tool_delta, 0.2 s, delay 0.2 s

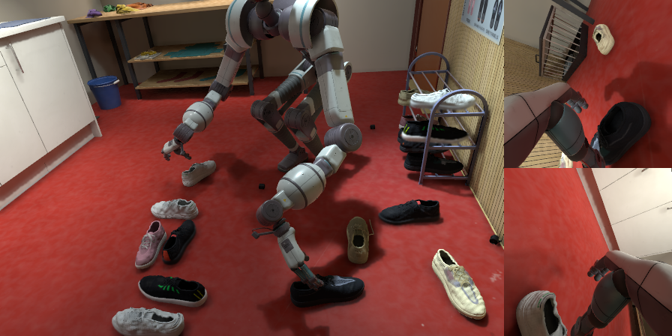R -527 929 1754, 11 84 53, -98 0 19, 108, tips 22 -6 154, 30 122 155, 6 122 155. L 101 968 879, 57 82 8, -14 0 99, 108, tips 21 6 153, 30 -122 155, 6 -122 155. Base. Camera 1109, -6 51 86, 99 11 0

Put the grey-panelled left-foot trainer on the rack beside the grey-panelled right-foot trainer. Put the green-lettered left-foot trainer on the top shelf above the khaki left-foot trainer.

R490474515517497526500m500500500 L512500517499500500499i500500500m500500500 B500500500
